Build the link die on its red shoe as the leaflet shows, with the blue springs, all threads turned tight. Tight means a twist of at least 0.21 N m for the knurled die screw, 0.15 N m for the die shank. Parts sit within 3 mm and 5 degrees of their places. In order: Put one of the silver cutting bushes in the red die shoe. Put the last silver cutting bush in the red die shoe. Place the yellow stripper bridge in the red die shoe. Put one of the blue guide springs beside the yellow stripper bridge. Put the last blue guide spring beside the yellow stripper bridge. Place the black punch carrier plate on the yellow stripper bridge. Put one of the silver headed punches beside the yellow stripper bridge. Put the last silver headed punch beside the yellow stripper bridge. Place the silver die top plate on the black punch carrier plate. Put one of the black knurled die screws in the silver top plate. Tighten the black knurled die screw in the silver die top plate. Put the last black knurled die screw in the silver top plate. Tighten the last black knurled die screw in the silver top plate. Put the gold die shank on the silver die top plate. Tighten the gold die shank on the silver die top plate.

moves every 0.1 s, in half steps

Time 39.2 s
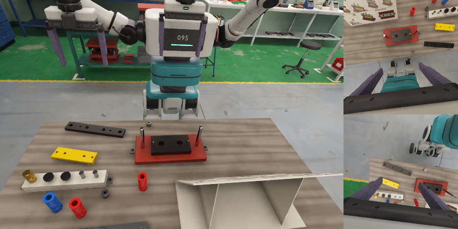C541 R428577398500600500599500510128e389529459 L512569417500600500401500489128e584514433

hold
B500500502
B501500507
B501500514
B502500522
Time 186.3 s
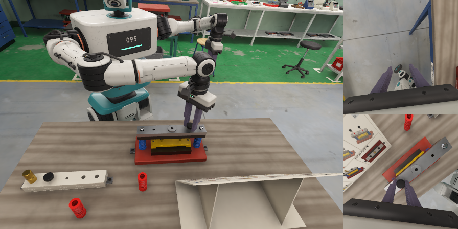C541 R527625376500600500434500575029e454562359 L561619486500600500511500401060e543577554

R500500500500562500500
hold
hold
hold
R499500499500498500510
R499500499500488500508
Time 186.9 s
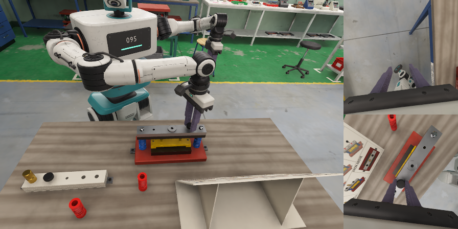C541 R527625376500600500449500586029e454561359 L561619486500600500511500401060e543577554

R500500500500452500500
R500500500500416500500
R500500500500398500500
R500500500500394500500
R500500500500394500500
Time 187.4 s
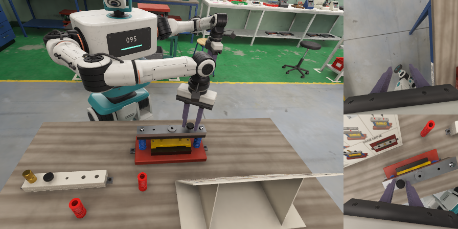C541 R527625376500600500404500528037e454562359 L561619486500600500511500401060e543577554

R500500500500396500500
R500500500501396499500
R500500500501394499500
R500500500500394500500
R500500500500394500500
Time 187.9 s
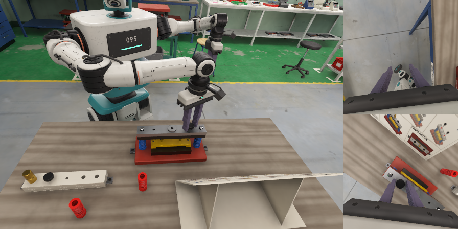C541 R527625376500600500424500435037e454563359 L561619486500600500511500401060e543577554

R501500501500396500500
R500500500500396500500
R500500500500394500500
R500500500501394499500
R500500500501396499500
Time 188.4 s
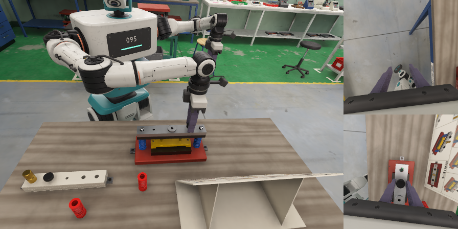C541 R527625376500600500513500401037e454563359 L561619486500600500511500401060e543577554

R501500499500396500500
R500500500500394500500
R500500500500394500500
R499500499500396500500
R500500500500396500500
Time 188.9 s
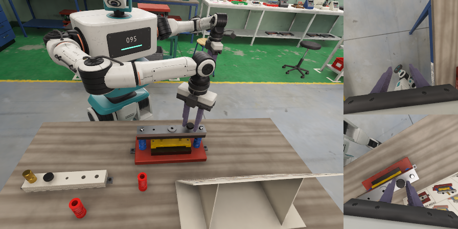C541 R527625376500600500590500457037e454564359 L561619486500600500511500401060e543577554

R500500500500394500500
R500500500500394500500
R500500500500396500500
R500500500500396500500
R500500500500394500500
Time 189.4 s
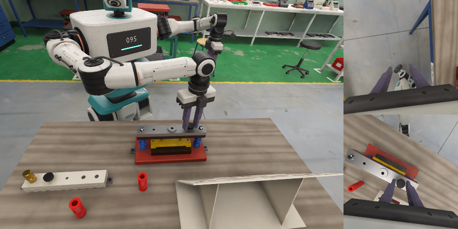C541 R527625376500600500585500552037e454564359 L561619486500600500511500401060e543577554

R500500500500394500500
R500500500500394500500
R500500500500402500486
R500500500500442500500
R500500500500490500500
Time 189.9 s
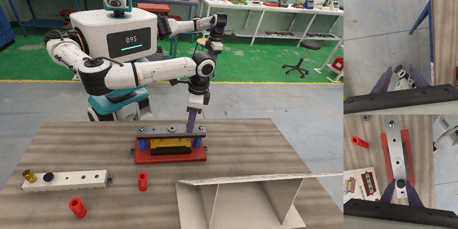C541 R527625376500600500517500599037e454564359 L561619486500600500511500401060e543577554

R500500500500544500500
R500500500500586500500
R500500500500602500500
R500500500500604500500
R500500500500606500493
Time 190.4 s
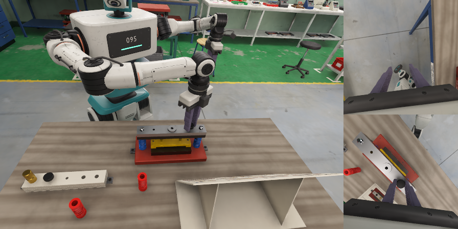C541 R527625376500600500578500563029e454564359 L561619486500600500511500401060e543577554

R499500499500606500504
R499500499500606500500
R499500499500606500500
R500500500500606500500
R500500500500604500500
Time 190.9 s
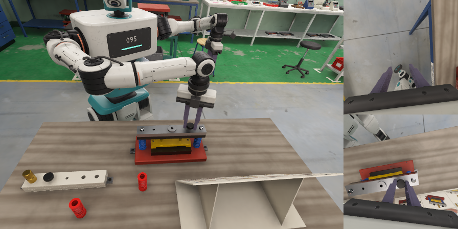C541 R527625376500600500598500478029e454564359 L561619486500600500511500401060e543577554

R500500500500604500500
R499500499500606500500
R499500499500606500500
R499500499500606500500
R500500500500606500500
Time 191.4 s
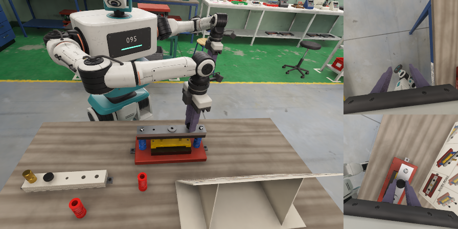C541 R527625376500600500526500403029e454563359 L561619486500600500511500401060e543577554

R500500500500604500500
R500500500500604500500
R499500499500606500500
R499500499500606500500
R499500499500606500500
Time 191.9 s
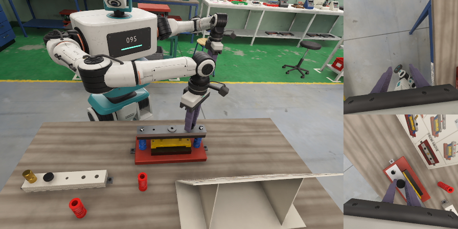C541 R527625376500600500433500426029e454563359 L561619486500600500511500401060e543577554

R500500500500606500500
R500500500500606500500
R500500500500604500500
R499500499500604500500
R499500499500606500500
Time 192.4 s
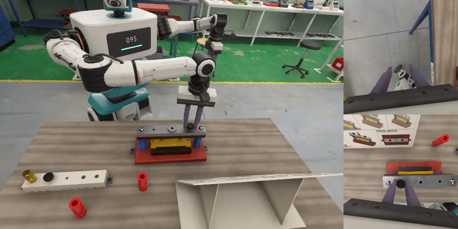C541 R527625376500600500401500516029e454562359 L561619486500600500511500401060e543577554

R499500499500606500500
R500500500500606500500
R500500500500598500500
R500500500500560500500
R500500500500522500500
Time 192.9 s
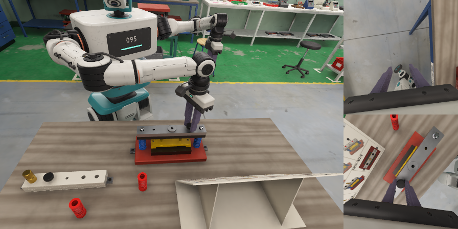C541 R527625376500600500447500585029e454562359 L561619486500600500511500401060e543577554

hold
hold
R499500499500496500510
R499500499500488500508
R500500500500452500500
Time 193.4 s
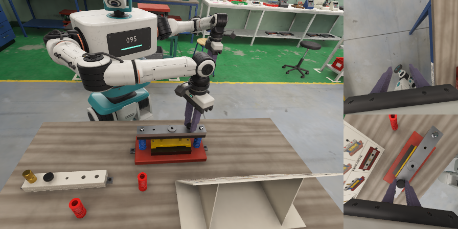C541 R527625376500600500446500584029e454562359 L561619486500600500511500401060e543577554

R500500500500414500500
R500500500500398500500
R500500500500396500500
R500500500500394500500
R500500500500394500500
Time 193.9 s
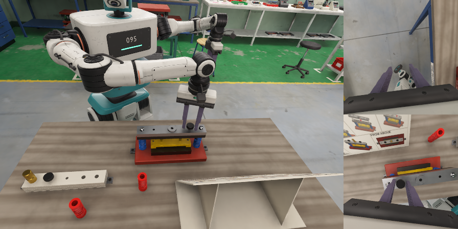C541 R527625376500600500400500509037e454562359 L561619486500600500511500401060e543577554

R500500500500394500500
R500500500501394499500
R500500500501394499500
R500500500500394500500
R500500500500394500500
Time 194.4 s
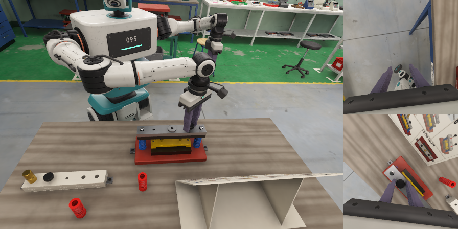C541 R527625376500600500431500427037e454563359 L561619486500600500511500401060e543577554

R501500501500396500500
R500500500500396500500
R500500500501394499500
R500500500501394499500
R501500499500394500500
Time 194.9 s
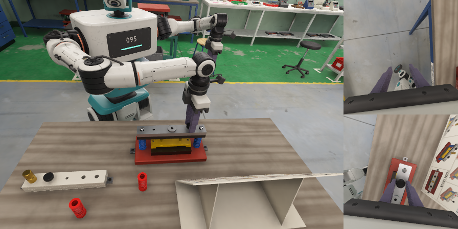C541 R527625376500600500533500406037e454564359 L561619486500600500511500401060e543577554

R500500500500394500500
R500500500500394500500
R500502500500394500500
R500502500500396500500
R500500500500396500500
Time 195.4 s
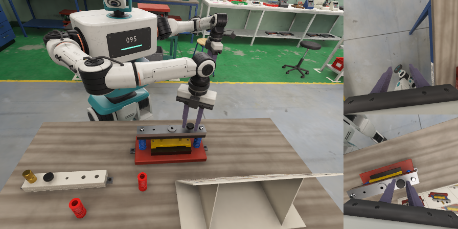C541 R527625376500600500597500477037e454564359 L561619486500600500511500401060e543577554

R500498500500394500500
R500500500500394500500
R500500500500394500500
R500500500500394500500
R500500500500394500500
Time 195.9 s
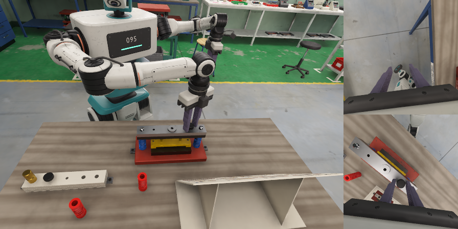C541 R527625376500600500578500562037e454564359 L561619486500600500511500401060e543577554

R500500500500396500500
R500500500500402500486
R500500500500440500500
R500500500500490500500
R500500500500546500500
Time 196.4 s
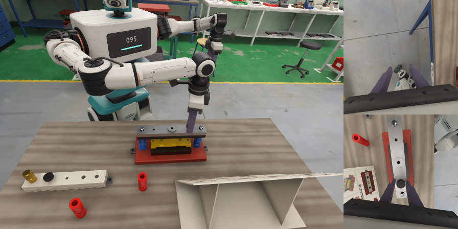C541 R527625376500600500516500599029e454564359 L561619486500600500511500401060e543577554

R499500499500588500500
R499500499500604500500
R499500499500608500493
R500500500500608500504
R500500500500608500500
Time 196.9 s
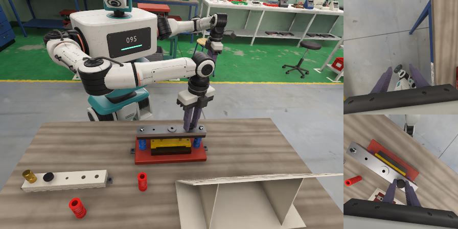C541 R527625376500600500584500555029e454564359 L561619486500600500511500401060e543577554

R500500500500608500500
R500500500500608500500
R500500500500608500500
R500500500500608500500
R500500500500606500500
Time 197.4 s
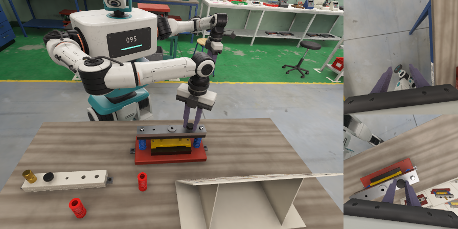C541 R527625376500600500586500449029e454564359 L561619486500600500511500401060e543577554

R500500500500606500500
R500500500500608500500
R500500500500608500500
R500500500500608500500
R500500500500608500500
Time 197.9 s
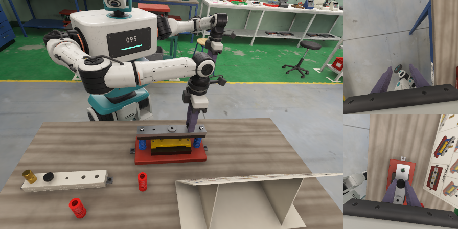C541 R527626376500600500502500400029e454563359 L561619486500600500511500401060e543577554

R500500500500608500500
R500500500500608500500
R500500500500608500500
R499500499500608500500
R499500499500610500500
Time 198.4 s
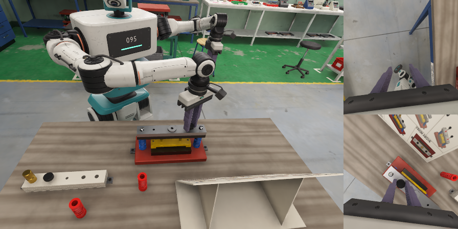C541 R527626376500600500417500445030e454563359 L561619486500600500511500401060e543577554

R500500497500612500500
R500500500500610500500
R500500500500610500500
R500500500500610500500
R500500500501604501500
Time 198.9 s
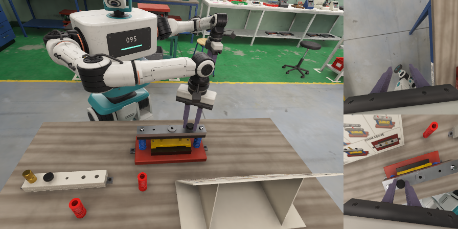C541 R527626376500600500409500542030e454562359 L561619486500600500511500401060e543577554

R500500500500566500500
R500500500500524500500
hold
hold
R500500500500524500500
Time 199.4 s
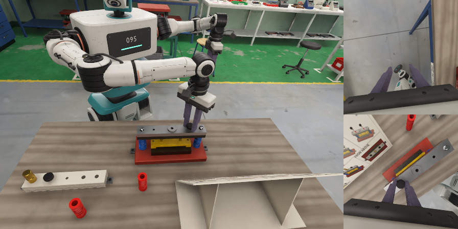C541 R527626376500600500425500566029e454562359 L561619486500600500511500401060e543577554

R500500500500542500500
R500500500500532500500
hold
hold
R500500500500502500490
hold
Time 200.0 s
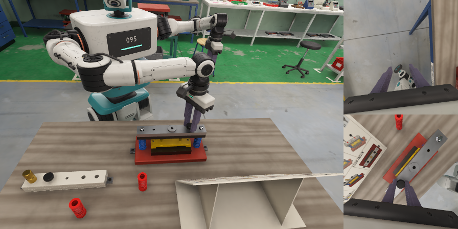C541 R527626376500600500439500580029e454562359 L561619486500600500511500401060e543577554

R500500500500504500500
R500500500500520500500
R500500500500534500500
R500500500500526500500
hold
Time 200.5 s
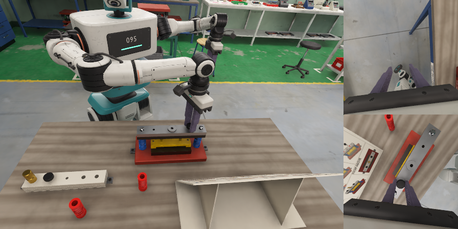C541 R527626376500600500453500588029e454562359 L561619486500600500511500401060e543577554

hold
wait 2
R501500499500500500510
R501500499500490500509
R500500500500452500500
R500500500500412500500
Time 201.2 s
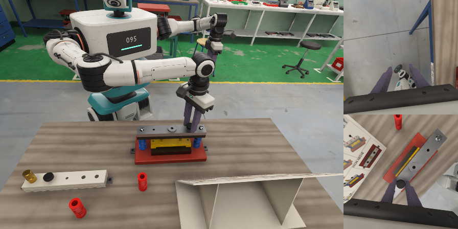C541 R527626376500600500433500574038e454562359 L561619486500600500511500401060e543577554

R500500500500392500500
R500500500500390500500
R500500500500390500500
R500500500500390500500
R500500500500390500500
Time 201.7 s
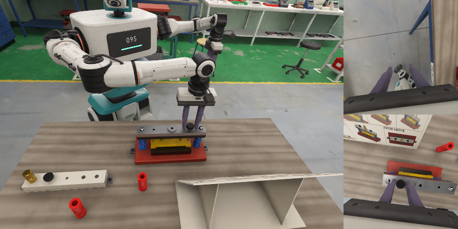C541 R527626376500600500402500480038e454563359 L561619486500600500511500401060e543577554

R500500500500400500481
R500500500500440500500
hold
hold
hold
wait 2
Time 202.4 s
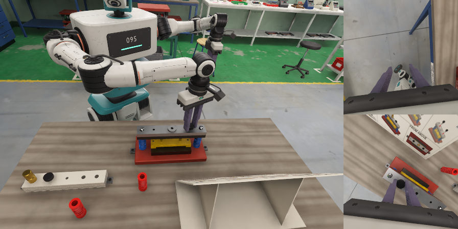C541 R527626376500600500416500446029e454563359 L561619486500600500511500401060e543577554

R500500500500530500500
R500500500500558500500
R500500500500568500500
R500500500500488500500
hold
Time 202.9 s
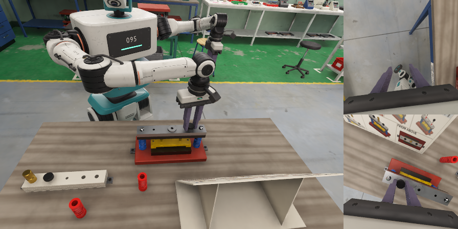C541 R527626376500600500408500461029e454563359 L561619486500600500511500401060e543577554

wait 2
R499500501500498500500
R499500501500504500500
R499500501500540500500
R499500501500580500500
R501500499500600500500
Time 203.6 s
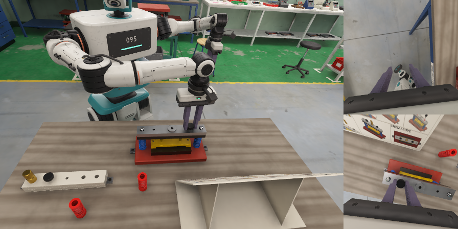C541 R527626376500600500401500487029e454563359 L561619486500600500511500401060e543577554

R500500497500596500500
R500500500500560500500
R500500500500524500500
hold
hold
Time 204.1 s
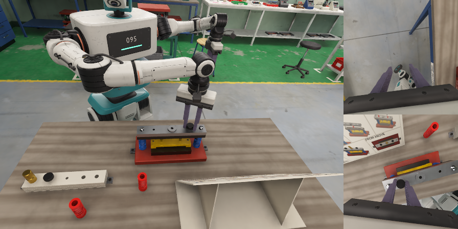C541 R527626376500600500405500532029e454562359 L561619486500600500511500401060e543577554

R500500500501502501515
hold
hold
hold
R500496500
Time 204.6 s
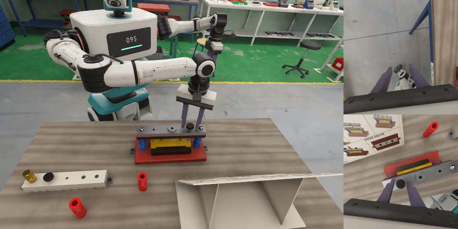C541 R527626376500600500405500533044e454562359 L561619486500600500511500401060e543577554

R500482500
R500466500
R492458497500496500500
R479458492500490500509
R452466481500476500500
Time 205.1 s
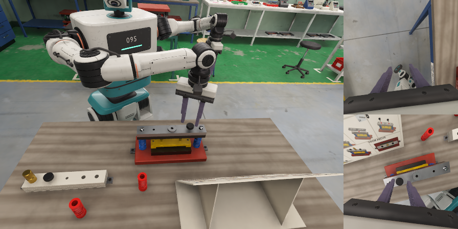C541 R525617375500600500404500529044e452558358 L561619486500600500511500401060e543577554

R424478471500464500500
R406490463500458500500
R400498463500454500500
R399504464501452501500
R400506463501452501500
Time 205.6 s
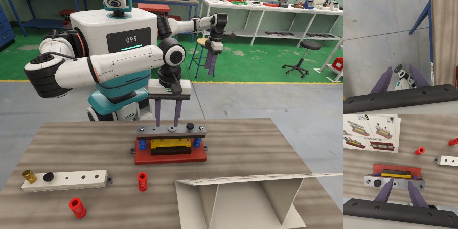C541 R501614366501600500400501490053e429558344 L561619486500600500511500401060e543577554

R399508461501452501500
R399512461500452503500
R400514463500452503500
R400514463500454503500
R400516463501454501500
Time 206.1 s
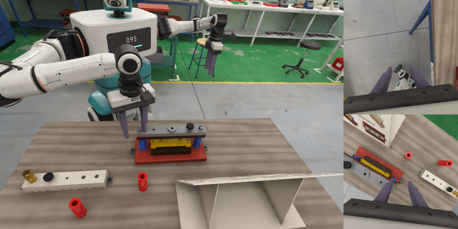C541 R473617356501600499415500448053e401563339 L561619486500600500511500401060e543577554

R402516464501454501500
R402518464500454503500
R403520463500454503500
R403522463501452501500
R403524463500452500500
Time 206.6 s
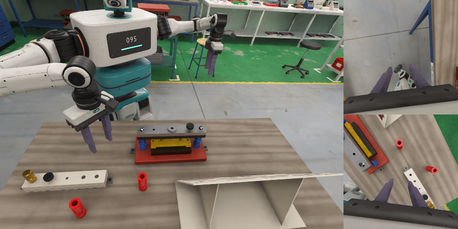C541 R449622347500600500441500419053e372567344 L561619486500600500511500401060e543577554

R403524463499454501500
R404526464500454503500
R406530463501456501500
R406536463500456500500
R409542466500456500500
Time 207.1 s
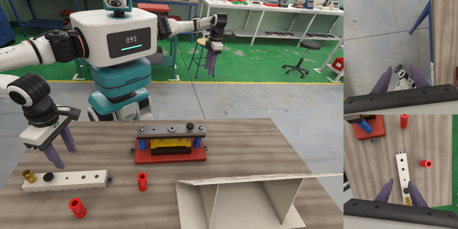C541 R420631336500600501485501401053e349569359 L561619486500600500511500401060e543577554

R416548468499458501500
R435556475499468501500
R456560483499480501500
R478556490500490500500
R495546497
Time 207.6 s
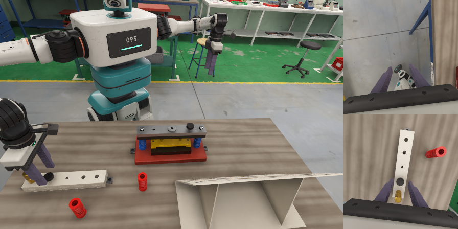C541 R405645330500600500511500401053e341567368 L561619486500600500511500401060e543577554

R500530500
R500514500
hold
hold
hold
R501500501
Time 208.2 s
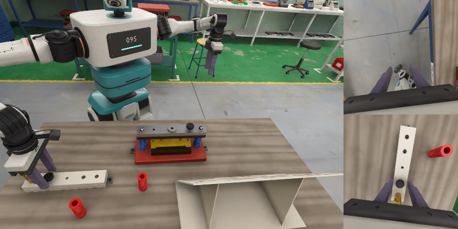C541 R405650330500600500511500401053e341567367 L561619486500600500511500401060e543577554

R501500504500500500467
hold
hold
hold
hold
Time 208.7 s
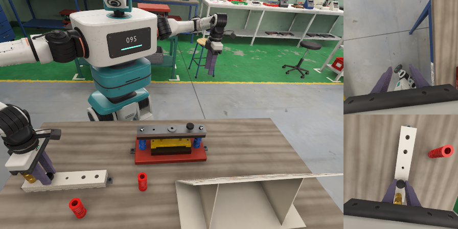C541 R405650330500600500511500401029e341567367 L561619486500600500511500401060e543577554

hold
R500498500
R500482500
R500462500500498500500e494504505
R505440503500494500500e496504501
R517426507500486500500e503504495
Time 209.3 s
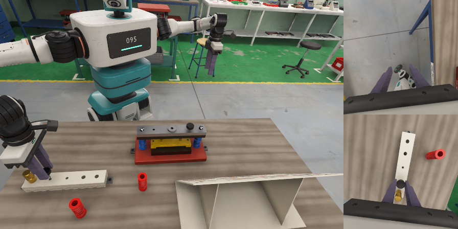C541 R406640331500600500514500401029e340568368 L561618486500600500511500401060e543577554

R541426519500464500500
R566434532501444501500
R580444539501432501500
R584454540500426500500
R585462542500426500500
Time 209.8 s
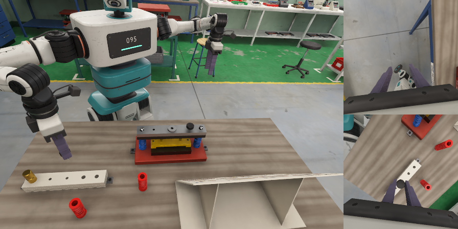C541 R425624340500600499566500425029e351568357 L561619486500600500511500401060e543577554

R585466542501426499500e574492448
R585472542501426499500e575486452
R584474540501426499500
R584476540500426500500
R584478540500426500500
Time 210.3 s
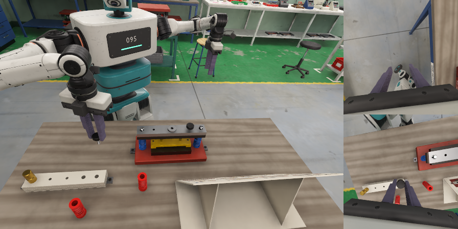C541 R448616351499600500599501486029e373566344 L561619486500600500511500401060e543576554

R584482540501426499500
R585484542501428499500
R585486542501428499500
R585488542500426497500e593488493
R584492540500426497500e592480501
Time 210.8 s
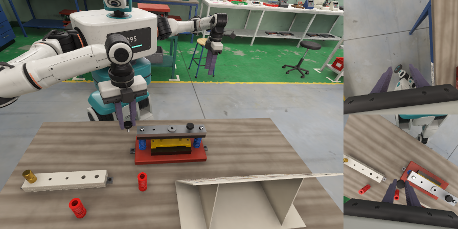C541 R471612363499600500584500554029e400563339 L561619486500600500511500401060e543576554

R584496540499426499500e586472507
R583502539499428499500e586480512
R576510537500432497500e581494516
R556520527501450499500e555512510
R532526515501472499500e534514508
